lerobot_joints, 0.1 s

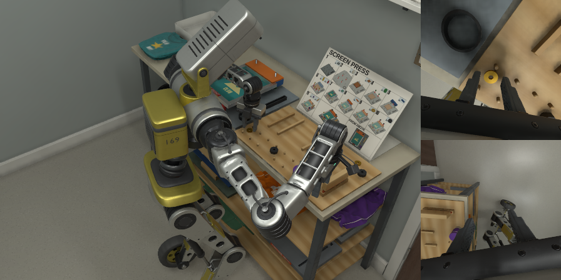R joints 98 90 -74 121 -76 111 90, 299 -389 1056, 0 0 -100, -83 -56 0, 60. L joints 56 52 -76 126 -114 91 -70, 328 178 833, 0 0 -100, 63 -77 0, 38. Torso joints 396. Base. Camera -311 -1139 2051, 25 71 -66, 94 -34 -1
{"right_j1.pos": 98.2, "right_j2.pos": 90.5, "right_j3.pos": -73.5, "right_j4.pos": 121.4, "right_j5.pos": -76.5, "right_j6.pos": 111.1, "right_j7.pos": 89.6, "right_grip.pos": 54, "left_j1.pos": 56.4, "left_j2.pos": 51.9, "left_j3.pos": -75.9, "left_j4.pos": 125.9, "left_j5.pos": -113.8, "left_j6.pos": 91.3, "left_j7.pos": -69.5, "left_grip.pos": 34, "t1.pos": 395.6, "forward.pos": 0.0, "left.pos": 0.0, "turn_left.pos": 0.0}

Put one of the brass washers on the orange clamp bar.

{"right_j1.pos": 98.2, "right_j2.pos": 90.5, "right_j3.pos": -73.5, "right_j4.pos": 121.4, "right_j5.pos": -76.5, "right_j6.pos": 111.1, "right_j7.pos": 89.6, "right_grip.pos": 54, "left_j1.pos": 55.4, "left_j2.pos": 51.8, "left_j3.pos": -76.7, "left_j4.pos": 125.1, "left_j5.pos": -115.3, "left_j6.pos": 90.1, "left_j7.pos": -69.9, "left_grip.pos": 34, "t1.pos": 395.6, "forward.pos": 0.0, "left.pos": 0.0, "turn_left.pos": 0.0}
